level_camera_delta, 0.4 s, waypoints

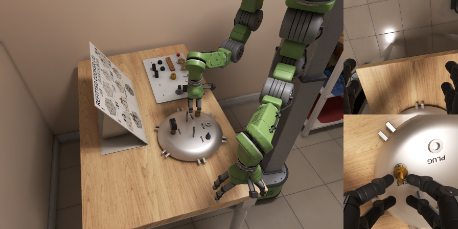R 78 860 877, 0 100 0, 2 0 -100, 18, tips 18 -17 147, 18 17 146, -18 15 147, -18 -16 146. L 195 792 419, 0 100 1, -100 0 -7, 126, tips 18 74 147, 18 -74 147, -18 -74 147, -18 74 147. Base. Camera 1730, -2 72 70, 100 3 0

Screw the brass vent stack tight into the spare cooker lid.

R508500486499395500499t500500500i500500500m500501500r500500500 L500500500 B500500500
